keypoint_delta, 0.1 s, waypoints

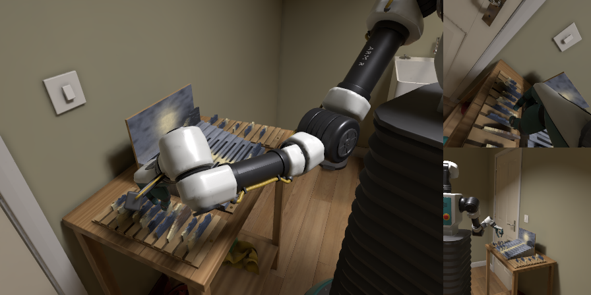R -162 404 446, 1 98 20, -81 -11 58, 4, tips 15 33 124, 16 61 126, 6 43 74, -10 40 66, -21 39 59. Base. Camera 1354, -3 52 86, 100 6 0

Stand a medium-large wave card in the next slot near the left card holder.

R498501497506500498498499503t500500500i500500500m500500500r500500499l501500499 B501500500
